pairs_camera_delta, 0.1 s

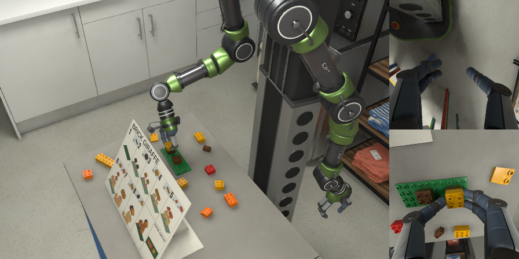R -99 60 1612, 0 71 71, -47 -63 63, 25, tips 0 -20 143, 12 23 146, -12 23 146. L 537 319 1559, 3 73 68, 98 -16 12, 46, tips 0 32 145, 12 -31 147, -12 -31 147. Base. Camera 1985, -2 -73 -68

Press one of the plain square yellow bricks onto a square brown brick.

R: position x=+1 y=+3 z=+3 grip=-15 thumb thumb_x=+0 thumb_y=+24 thumb_z=-11 index index_x=+0 index_y=-22 index_z=-8 middle middle_x=+0 middle_y=-22 middle_z=-8 | L: position x=+0 y=+0 z=+0 grip=-1 thumb thumb_x=+0 thumb_y=+0 thumb_z=+0 index index_x=+0 index_y=+0 index_z=+0 middle middle_x=+0 middle_y=+0 middle_z=+0 | base forward=+0 left=+0 turn_left=+0.0
